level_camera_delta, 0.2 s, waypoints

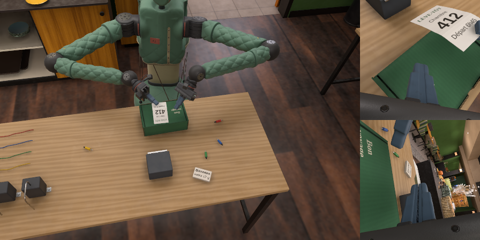R -79 1248 1001, 72 16 -67, 3 -98 -20, 0. L 32 1277 1002, -48 70 -52, -74 0 68, 0. Base. Camera 1423, 3 81 58, 100 -4 0

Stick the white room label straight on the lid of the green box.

R509517539499496500499 L500499500500500500502 B500500500
